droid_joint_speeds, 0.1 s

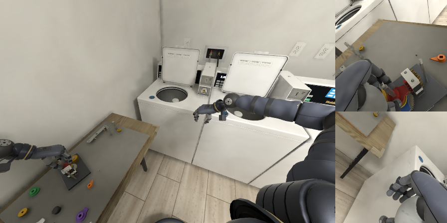R joints 102 80 -118 100 104 -36 -35, 518 -398 1014, 11 -7 -99, 73 68 3, 39, tips 15 19 125, 21 74 126, 4 74 125, -12 74 122, -28 76 110. L joints 73 54 -92 58 131 -70 -76, 551 365 941, -18 -7 -98, -35 94 0, 11, tips 16 -29 124, 15 -64 125, 7 -45 63, -10 -43 56, -22 -41 51. Torso joints 788. Base. Camera 129 -30 1509, 71 -27 -65, -35 -94 0

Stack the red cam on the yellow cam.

[0.00, 0.00, 0.00, 0.00, 0.00, 0.00, 0.00, 0.59, 0.000, 0.000, 0.000, 0.000, 0.000, 0.000, 0.000, 0.000, 0.000, 0.000, 0.000, 0.000, 0.000, 0.000, 0.000, 0.00, 0.00, 0.00, 0.00, 0.00, 0.00, 0.00, 0.91, 0.000, 0.035, 0.006, -0.003, -0.035, 0.006, 0.000, 0.005, 0.031, 0.000, 0.010, 0.026, 0.000, 0.004, 0.016, 0.000, 0.000, 0.000, 0.00]
